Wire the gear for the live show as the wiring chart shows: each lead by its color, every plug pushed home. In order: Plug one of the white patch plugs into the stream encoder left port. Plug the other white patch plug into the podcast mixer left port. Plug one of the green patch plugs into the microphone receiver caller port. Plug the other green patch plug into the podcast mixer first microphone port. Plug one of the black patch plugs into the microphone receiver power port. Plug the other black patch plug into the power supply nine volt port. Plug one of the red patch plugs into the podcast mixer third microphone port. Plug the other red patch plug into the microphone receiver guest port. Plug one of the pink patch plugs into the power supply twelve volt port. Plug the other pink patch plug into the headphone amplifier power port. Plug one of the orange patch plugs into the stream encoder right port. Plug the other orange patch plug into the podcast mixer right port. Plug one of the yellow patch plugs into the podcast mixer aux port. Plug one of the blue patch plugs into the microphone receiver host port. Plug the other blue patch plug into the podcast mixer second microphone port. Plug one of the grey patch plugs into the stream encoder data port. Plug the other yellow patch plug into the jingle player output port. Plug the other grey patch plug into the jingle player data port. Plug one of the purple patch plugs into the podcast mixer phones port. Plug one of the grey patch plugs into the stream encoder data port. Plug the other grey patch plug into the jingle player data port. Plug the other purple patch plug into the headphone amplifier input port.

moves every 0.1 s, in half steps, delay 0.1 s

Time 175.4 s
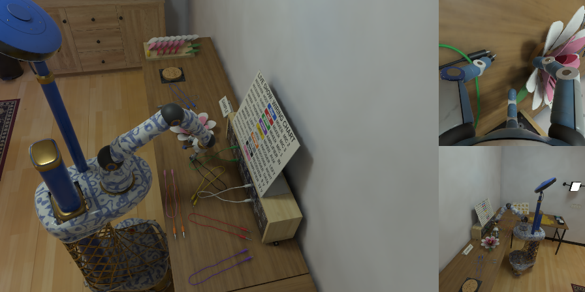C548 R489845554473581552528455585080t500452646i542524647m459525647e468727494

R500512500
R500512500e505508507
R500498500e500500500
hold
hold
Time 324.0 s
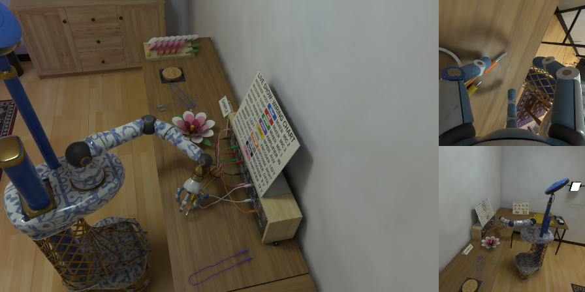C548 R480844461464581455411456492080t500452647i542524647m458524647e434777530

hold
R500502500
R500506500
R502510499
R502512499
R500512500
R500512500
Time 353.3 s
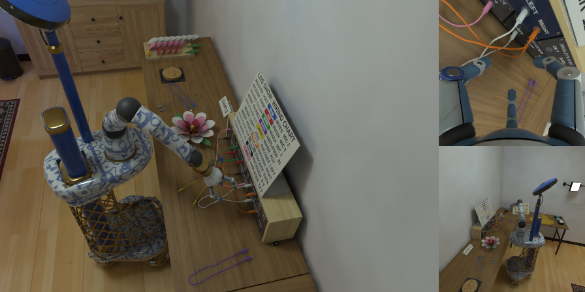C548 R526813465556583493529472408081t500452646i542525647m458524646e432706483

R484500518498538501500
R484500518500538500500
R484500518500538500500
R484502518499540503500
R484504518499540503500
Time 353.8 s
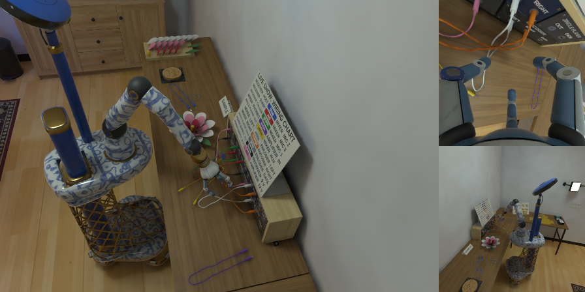C548 R521813469550583475496473404081t500452646i542525647m458524646e439702508

R484506518498538501500
R481508517498538501500
R482508519499538503500
R483510520499538503500
R484512518499538503500
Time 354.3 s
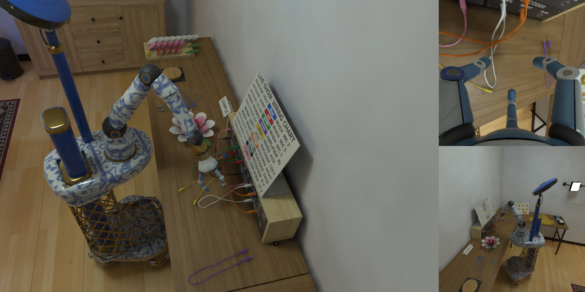C548 R516815473539583460465473410081t500452646i542524647m458524646e445705532

R484512518496538502500
R484512518496538502500
R483514520499538503500
R482516519499540503500
R482518519498538501500
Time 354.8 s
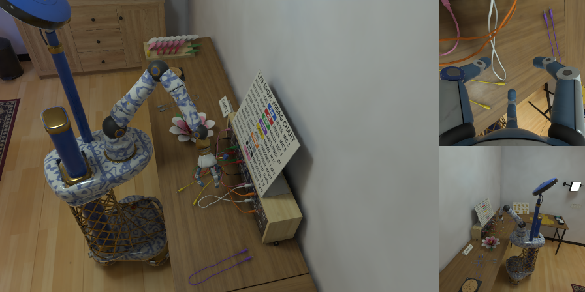C548 R511818478520583448434472430081t500452646i542524647m458524646e449716553

R484518520498536501500
R484518518500538500500
R482518519501538502500e514544538
R482520519501538502500e515542531
R482520519499538503500e515544526
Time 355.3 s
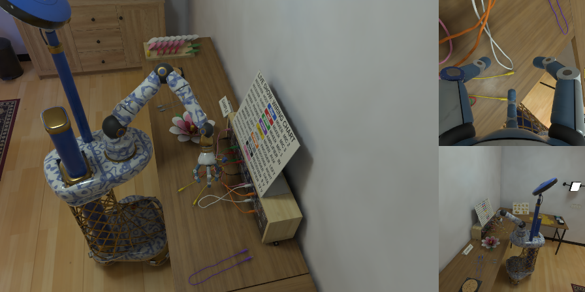C548 R506822482504583444416472453081t500452646i542524647m458524646e453728565

R482520519498538501500
R482522519500538500500
R483524516501536502500
R482530510501536502500
R479544496500530500500
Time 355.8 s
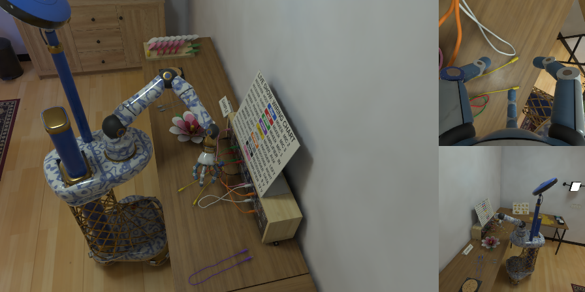C548 R501829486484583446405472485081t500452646i542524647m458524646e457739569

R479556481500522500500
R483552475
R490538480
R493520488502500499500
hold
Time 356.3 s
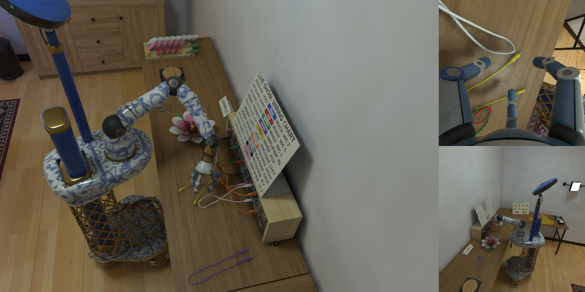C548 R497840482479583448404472494081t500452646i542524647m458524646e463746566

hold
hold
R493498494502500504500
R483498485504500509500
R471500477506498515500
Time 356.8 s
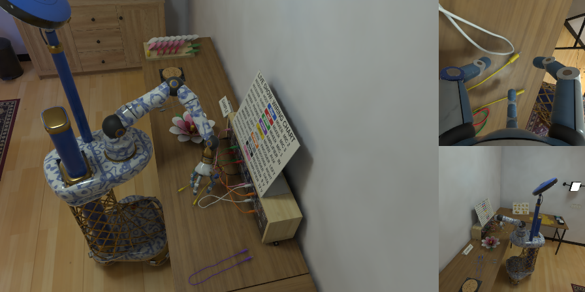C548 R494840480475583450406468493081t500452646i542524647m458524646e463746564

R465500473506498519500
R464504472506500519500
R468512475506500519500
R480520484
R491522495502500504500
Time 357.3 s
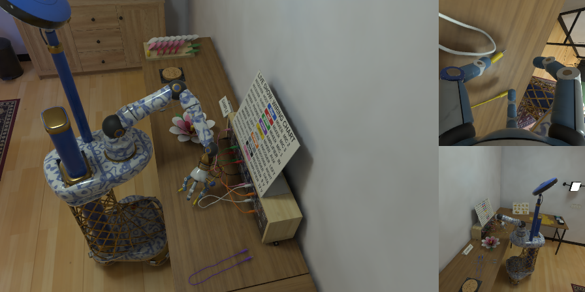C548 R487842474464581453411455491081t500452646i542524647m458524646e467747558

R497514499
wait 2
R500500500
hold
R500504500
R500508500
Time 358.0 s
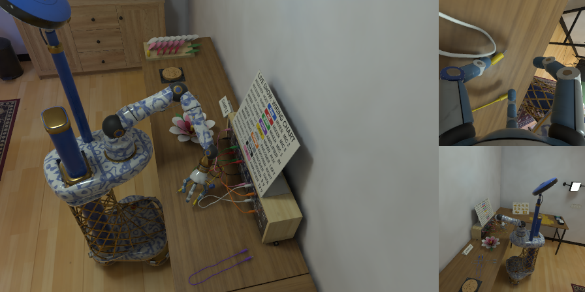C548 R486845474464581453411455491081t500452646i542524647m458524646e468749558

R500512500
R500512500
R500512500
R500510500
R500498500
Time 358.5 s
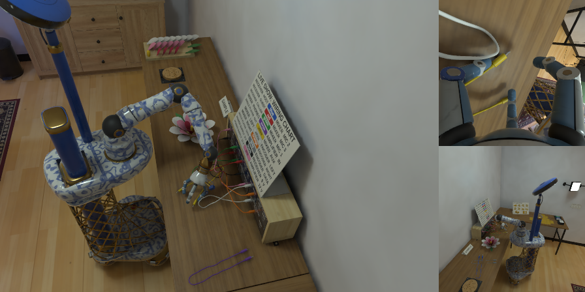C548 R487847474465581453411456491079t500453646i542524647m458524646e469750558

hold
hold
hold
hold
hold
R486500504
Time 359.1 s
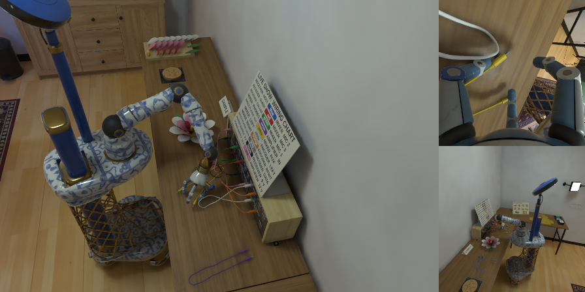C548 R486847474464581453411455491080t500452646i542524647m458524646e469750558

R472500505501500502500
R464498507
R469500504
R482500503
hold
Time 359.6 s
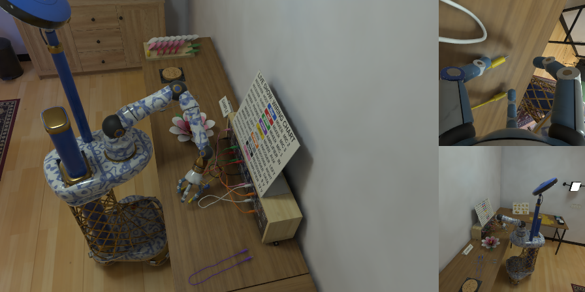C548 R480847475464581453411455491080t500452646i542524647m458524646e467748560

R498500501
hold
hold
hold
hold
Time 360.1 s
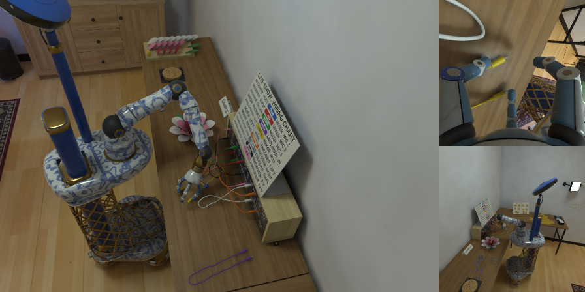C548 R479847476464581453411455491080t500452646i542524647m458524646e467748560

R499500498
hold
hold
hold
R500486500
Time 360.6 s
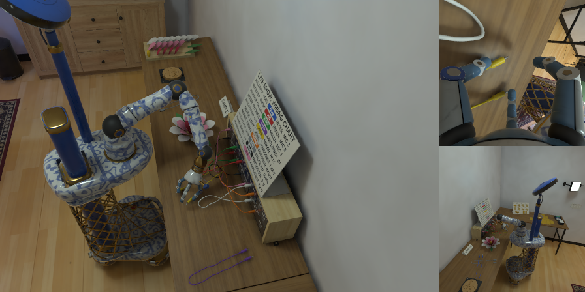C548 R479847475464581453411455491080t500452646i542524647m458524646e467747560

R503474501499500498500
R516474508496500491500
R529484516493502483500
R535492522491502480500
R535496520491500480500
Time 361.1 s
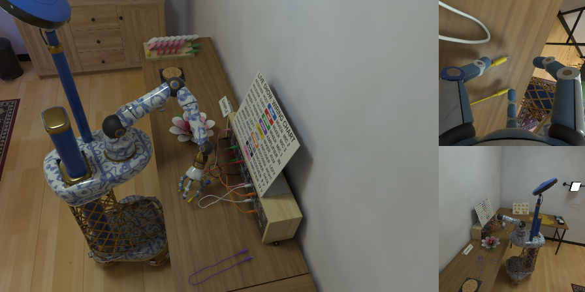C548 R485842478472582451407464493080t500452646i542524647m458524646e463744564

R528500514493500483500
R517500510497500488500
R509500505
hold
hold
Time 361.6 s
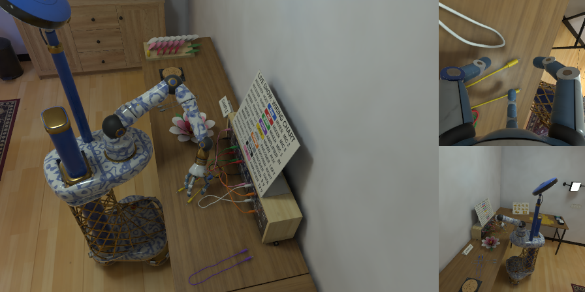C548 R489842481479583448404472494080t500452646i542524647m458524646e461745567

hold
R498506494500508500500t500506499i495497499m505497499
R495512489498514501500t500510493i490494492m510494492
R494514485498516501500t500512490i490494490m510494490
R494512485499516498500t500512488i490494488m511494488
R493510488500516500500t500511493i490494493m510495493
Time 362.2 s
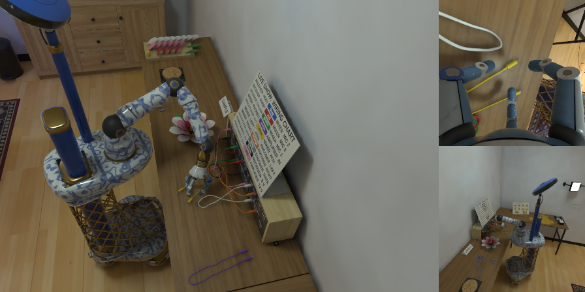C548 R488844478474582450404472503056t500464638i531518638m469518638e464748564

R495508489500514500500t500507496i490494496m510495496
R496506491500512500500i492495499m508496499
R496506491500512500500t500502499i495497499
R497506493500510500500t500503500m502498500
R498510494500508500500t500500501
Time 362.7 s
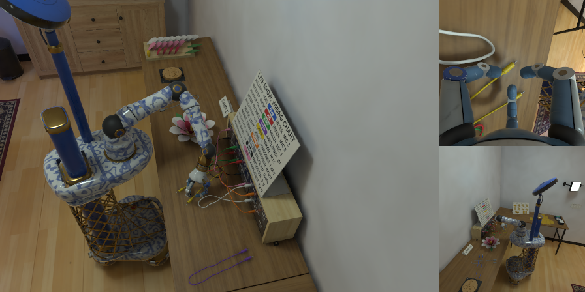C548 R487846476468582453405472515032t500473632i520511633m481512633e467752561

R498512496t500501499i495497498m504497498
R499514498500502500500t500502500i499500500m501500500
R500514500t500504498i497498498m503498498
R500514500t500503500i502501501m498501501
R500512500
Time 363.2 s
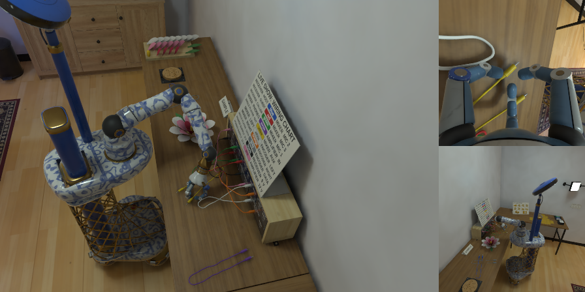C548 R486850475467582454406472518025t500477632i517510631m483510632e468754560

R500512500t500501501
R500508500
hold
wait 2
R500502500
R500506500
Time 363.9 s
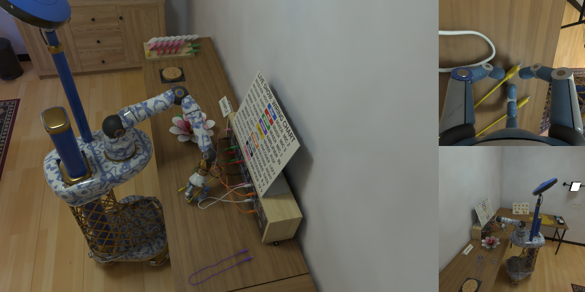C548 R486852475467582454406472518027t500478633i519511633m481511633e469756560

R500508500
R500508500
R500508500
R500510500
R500500500
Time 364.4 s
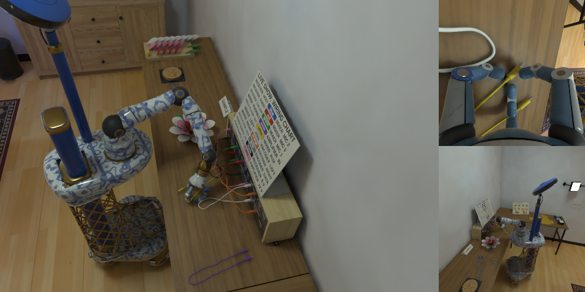C548 R486854475467582454406472518027t500479632i519511633m481511633e469757560

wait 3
Rt500499500
hold
Rt500500501i499500500m501500500
R498502501t500505500i496498500m504498500
R498504501
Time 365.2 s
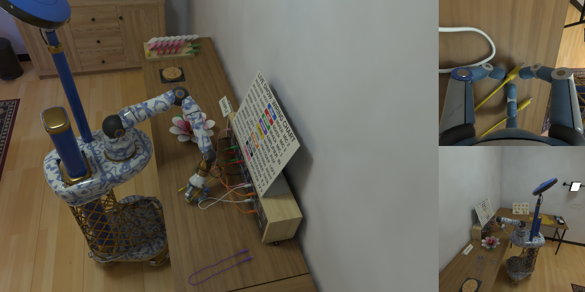C548 R486854475467582454406472518023t500481633i517510633m483510633e469757560

R498506501t500505500i496497500m504497500
R499508498t500504500i496497500m504497500
Ri495497500m504497500
R497508499t500504500i495498500m504497500
R497508499t500504501i495498500m504497500
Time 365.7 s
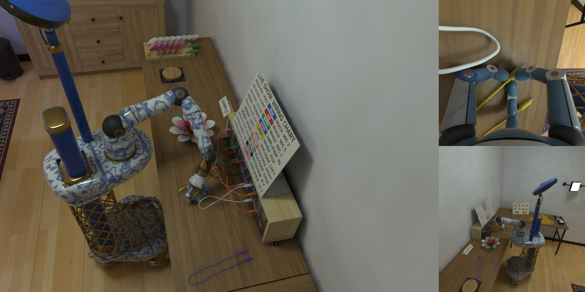C548 R486854475467582454406472518010t500487632i512507633m489507633e469757560

Rt500504501i499500500m504497500
R499510498t500502500m499500500
Rt500503497i495497497m505497496
hold
R497508499
R497506499500500500500
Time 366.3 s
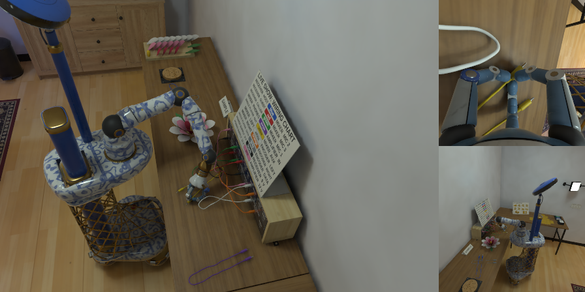C548 R486854475467582454406472518008t500488632i511506631m490507633e469757560

R497502499
R499494498
R499486498i498499500m504496496
R499478498t500503498i499499501m504496497
R500470500t500504497i498499500m505496496
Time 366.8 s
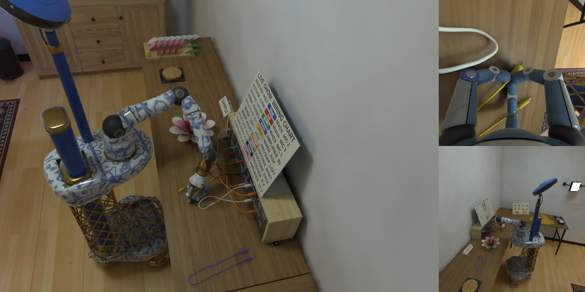C548 R486852475467583454406472518005t500489632i508505631m491506632e469755560

R500462500i497499499m506496496
R500454500t500505497i495497496
R499446498i494497496m507495495
R499438498
R500440500t500507496i494497496m509494493
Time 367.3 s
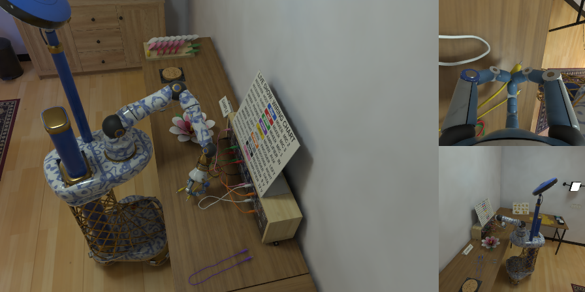C548 R486837475467583454406472518002t500490632i505503629m492506632e466747561

R500442500i495497497
R500454500t500507495i494497496m510493492
R500470500t500507496
R500484500i495497497m509493493
hold
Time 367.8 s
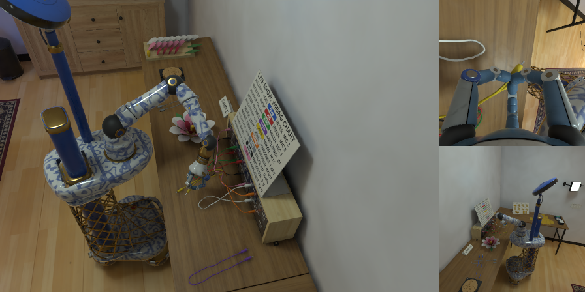C548 R486829475467583454406472518001t500490632i505503629m492506632e463741562

hold
hold
R502494499500494500500
R507488501498484501500
R512480502498476501500
R516476502498468501500
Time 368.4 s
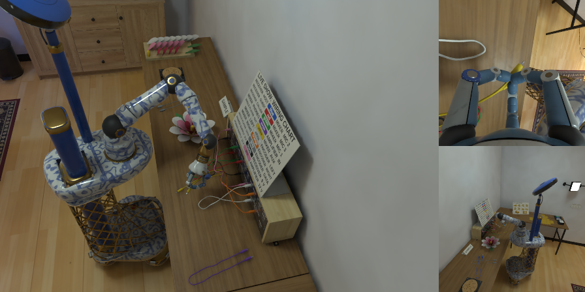C548 R488826475471582450404472509001t500490632i505503629m492506633e461739564

R518474501498464501500
R517474504496462502500
R519472503496462502500
R519472503498460501500
R519474503498460501500
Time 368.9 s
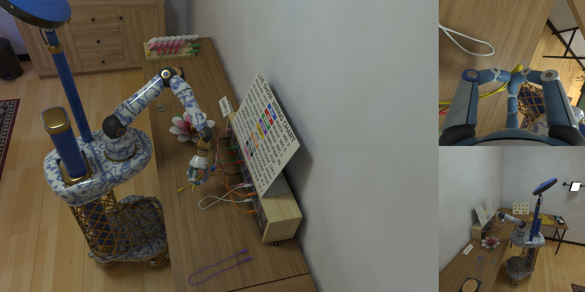C548 R493820476487581442407470480001t500490632i505503629m492506633e453731566

R519476503496462500500
R519478503496462500500
R519478503497462499500
R519480503497462499500
R519482503497460499500
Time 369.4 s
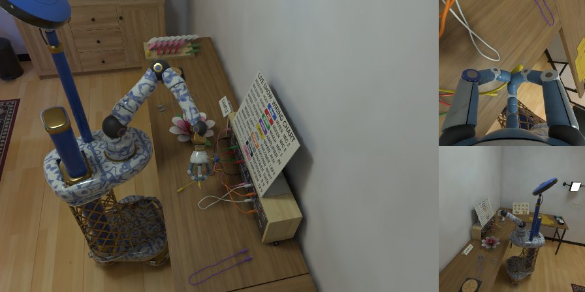C548 R498814476508579440419470449001t500490632i505503629m492506633e445721565

R517484504497460499500
R517484504497462499500t500508495i494496496m511493492
R519486503497462499500t500507495i494497496m510493492
R519488503497462499500
R519492503497462497500t500509494i493496495m511492491
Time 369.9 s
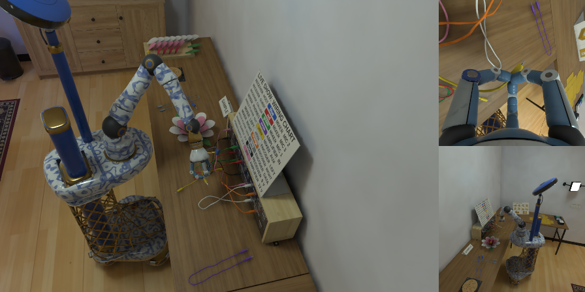C548 R504810477529578444442468425001t500490633i505503630m492506633e439710556

R519492503498460496500i492495494m513491490
R517494504499460498500t500511493i490495493m514491489
R518496501499462498500m514491488
R519500503499460498500t500511492i490494492
R519500503498460496500m515490487
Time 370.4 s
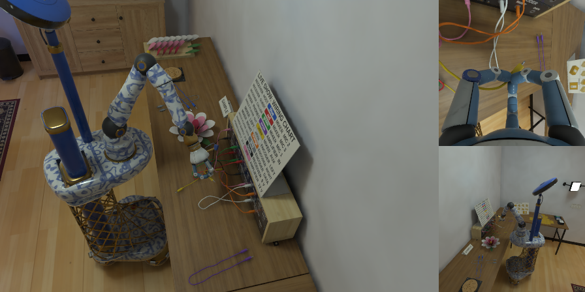C548 R509809479548576456470467410001t500491633i505503630m492506634e436701539

R517500504498460496500
R517502504498462496500
R519502503501462497500e492490425
R517504504501460497500
R517506504501460497500
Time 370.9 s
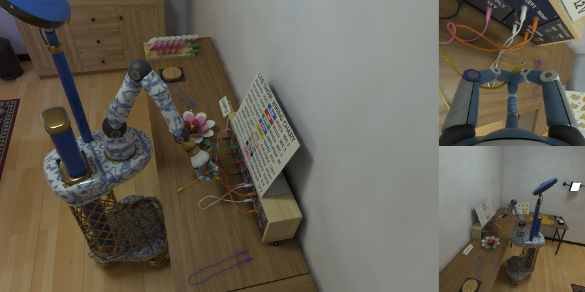C548 R514810480562574474502466406001t500491633i505503630m492506634e434697520

R516510502501460497500
R516514502501460497500
R518514501501460497500
R523516503501460497500
R528522505501462497500
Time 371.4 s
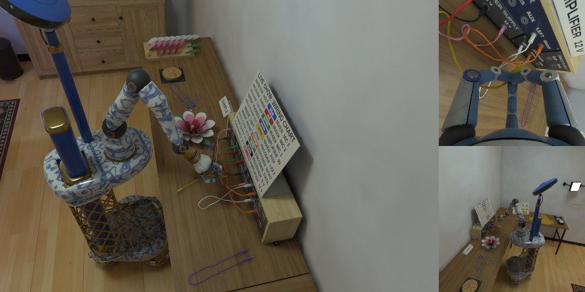C548 R520812482569572501538465414001t500491633i505503630m492506634e437700506

R542530508502470499500
R559538512502478499500t500510493i491495494m513491489e559544480
R566540513502488499500t500511492i490494493m514491488
R565536516i490494492m515490487
R553528512
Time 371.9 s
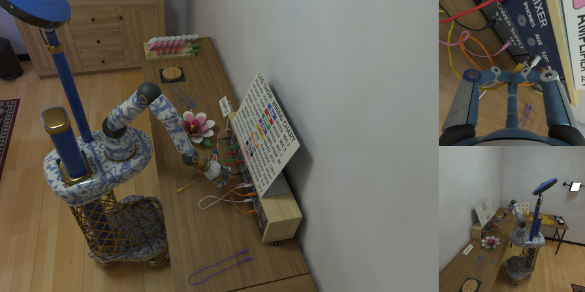C548 R535821486568572514552466422001t500491633i505503630m492506634e450710501

R541522509
R521512504
R507504501t500508494i493496495m511492491
hold
hold
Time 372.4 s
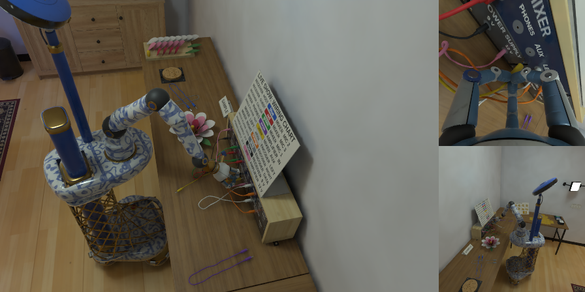C548 R540825487569572513551466421001t500491633i505503630m492506634e454714501

hold
R505498502498500501500
R508498503499500503500
R510498504499500503500
R510498502499500503500
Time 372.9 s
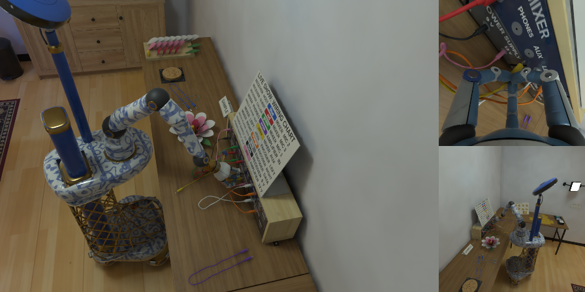C548 R542824488567573513552466422001t500491633i505503630m492506634e454714502

R510498504498502505500
R510500504
R511498506499500503500
R510498504499500503500
R510500502
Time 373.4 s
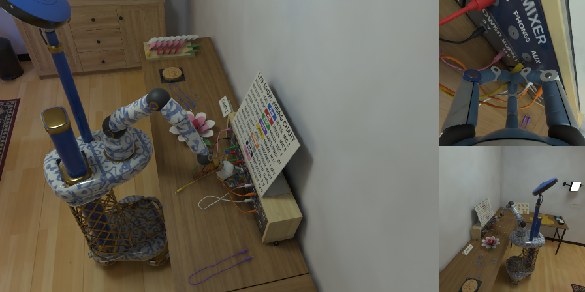C548 R544824489565575512553466422001t500491633i505503630m492506634e455715502

R508500503
R507500501
R507502501
R506502500
R507500501
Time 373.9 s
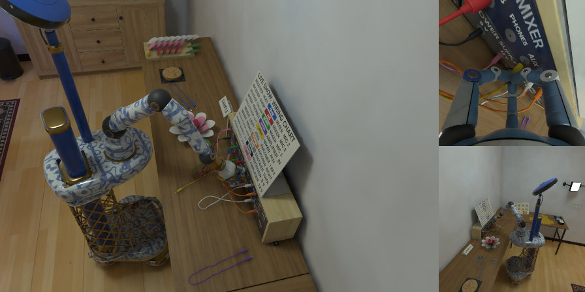C548 R546825489565575511553466422001t500490633i505503630m492506634e456716502

R509498501
R512500504t500509494i492496495m512492490
R512500504t500510493i491495494m513491489
R512500504t500511492i490494492m514490487
R510498502t500512492m515490487
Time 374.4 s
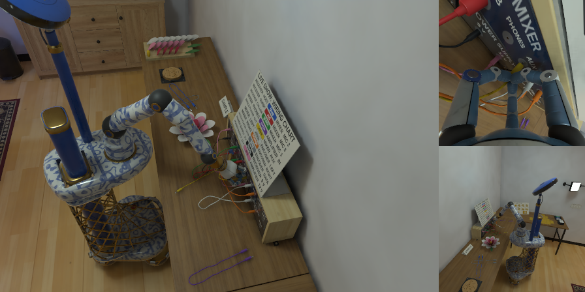C548 R548825490565575511553466422001t500490633i505503630m492506634e456716502

R512500504
R515500505
R517500504
R518500506
R517502504
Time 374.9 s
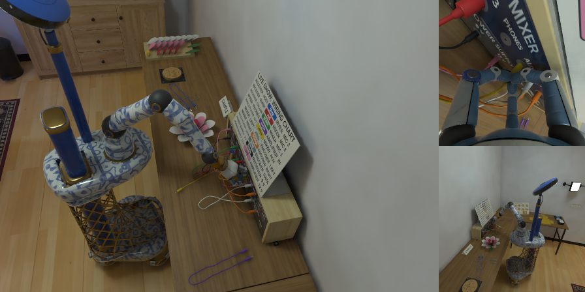C548 R549825490565575511553466422001t500490633i505503630m492506634e457717503

R515502505
R517502504
hold
R517502504
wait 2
R509502501t500509495i493496496m512493491
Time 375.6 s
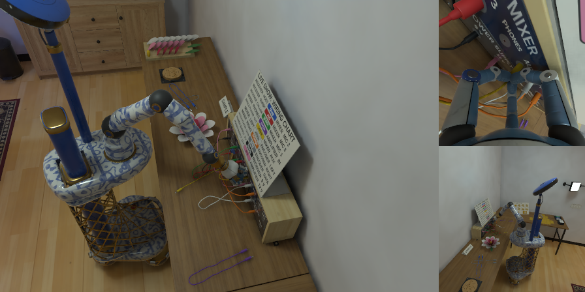C548 R549825490565575511553466422001t500490633i505502630m492505634e457717503

R502502499t500493506i509505508m496502504
R500502500t500471513i528516515m475514512
R498502501t500468512i536522515m467519512
R488494498t500472506i541525514m471516508
R475484493501500502500m483509502
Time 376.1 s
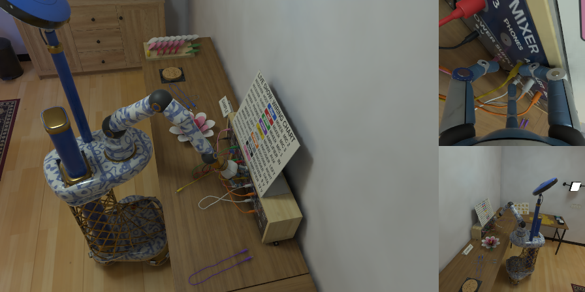C548 R547824490565575511553466422058t500459646i525515644m465521646e456716502

R454470489500500506500i527516502m489506500
R433464485498500512500i521512500m493504500
R421460481499500513500t500498500i505502500
R423462482499500513500i494496500m501499500
R439472484499500513500i490494500m503498500
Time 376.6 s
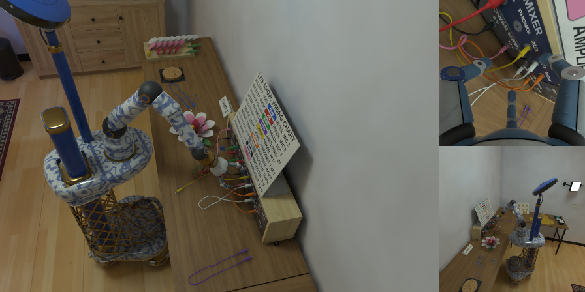C548 R531815486559580511555470422088t500452646i549528647m455526647e444705505

R459480489
R478490494500500506500m502499500
hold
R498500501499500503500
Rm501500500
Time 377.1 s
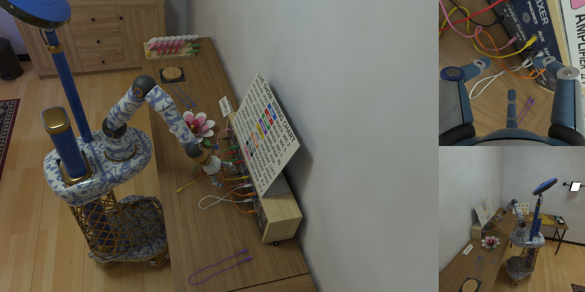C548 R525813484555583511556472422081t500452647i542524647m458524647e441703507

hold
hold
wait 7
B500502500
B500507500
B500515500
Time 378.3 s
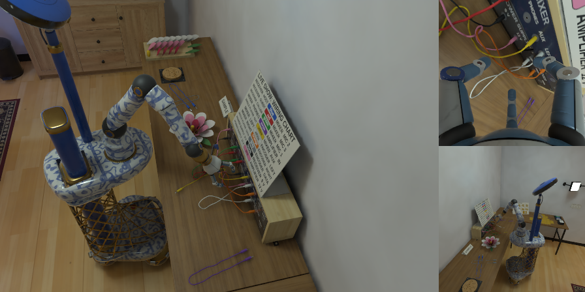C548 R525813485555583511556472422081t500451647i542524647m458524647e440703508

B500524500
B500532500
B500538500
B500544500
B500550500
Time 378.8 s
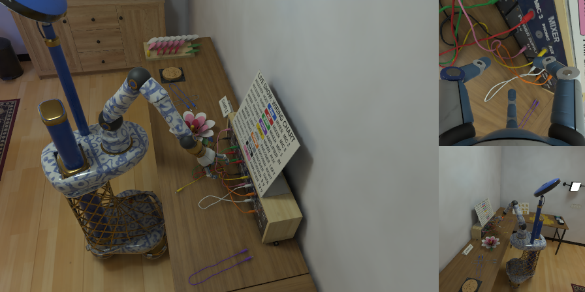C548 R516813500555583511556472422081t500451647i542524647m458524647e431703523

B500553500
B500556500
B500558500
B501559500
B501558500
